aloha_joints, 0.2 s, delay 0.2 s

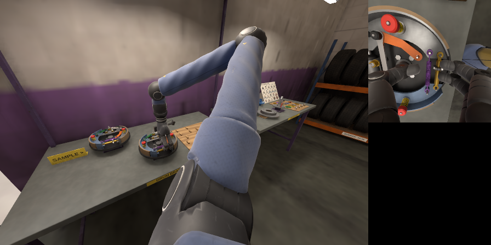R joints 25 126 -41 130 -63 17 -20, 348 -678 90, -2 -2 -100, -70 72 0, 40, tips 0 -32 160, 15 31 160, -15 30 160. Torso joints 600. Base. Head -76 27. Camera 74 -98 577, 22 -86 -46, -97 -24 0
[0.440, 2.199, -0.708, 2.269, -1.099, 0.301, -0.356, 0.26, 0.000, -0.032, 0.160, 0.015, 0.031, 0.160, -0.015, 0.030, 0.160, 0.600, 0.000, 0.000, 0.000, -1.324, 0.468]

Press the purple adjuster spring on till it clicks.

[0.457, 2.275, -0.619, 2.240, -1.144, 0.435, -0.384, 0.66, 0.000, -0.061, 0.176, 0.015, 0.061, 0.177, -0.015, 0.062, 0.178, 0.600, 0.000, 0.000, 0.000, -1.324, 0.468]
